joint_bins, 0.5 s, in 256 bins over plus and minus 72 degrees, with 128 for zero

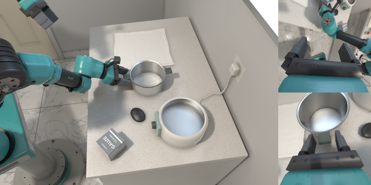R joints -2 32 126 -136 47 -37, 669 -226 77, 77 -31 -56, -37 -93 0, 58. L joints -43 11 108 -5 38 -151, 478 -36 337, 32 -52 -79, -32 -85 43, 94. Camera 435 -798 806, 27 52 -81, 86 -51 -4

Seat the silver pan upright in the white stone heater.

128 128 128 128 128 128 49 128 128 128 128 128 128 255
